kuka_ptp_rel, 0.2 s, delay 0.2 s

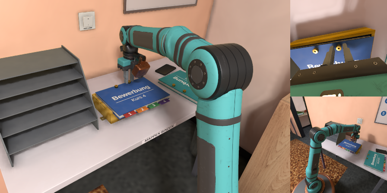R joints 21 15 90 0 75 162, 755 -261 98, 0 0 -100, -5 -100 0, 26. Base. Camera 60 382 641, 56 -62 -56, -70 -70 8

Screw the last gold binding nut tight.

PTP_REL {A1 -0.01, A2 -0.01, A3 0.08, A4 -0.03, A5 -0.09, A6 -16.24}
